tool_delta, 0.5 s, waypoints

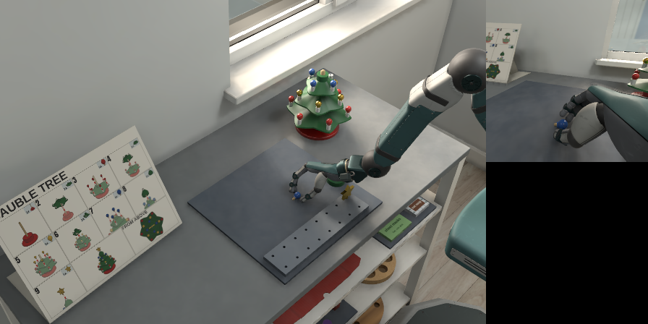R 155 1170 1115, -56 77 -30, -59 -13 80, 25, tips 15 27 125, 24 67 126, 6 67 125. Camera 1195, 0 68 73, 100 0 0

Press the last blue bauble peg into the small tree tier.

R498499501500500500489t499505500i500494500m501494500
